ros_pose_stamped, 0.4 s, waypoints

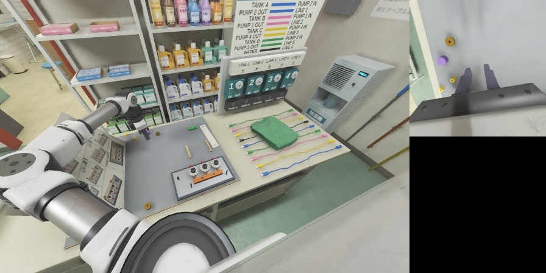R 817 82 106, 3 -5 -100, -96 -27 -1, 29. Base. Camera 244 -28 630, 64 -24 -73, -36 -93 0
pose: {position: {x: 0.8168, y: 0.0825, z: 0.1063}, orientation: {x: 0.795, y: -0.606, z: 0.026, w: 0.011}}
gripper: {position: 0.0286}
base: {forward: 0.0000, left: 0.0000, turn_left: 0.000}

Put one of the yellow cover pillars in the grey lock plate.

pose: {position: {x: 0.9042, y: 0.1609, z: 0.0936}, orientation: {x: 0.770, y: -0.639, z: 0.002, w: -0.002}}
base: {forward: -0.0001, left: 0.0002, turn_left: 0.000}
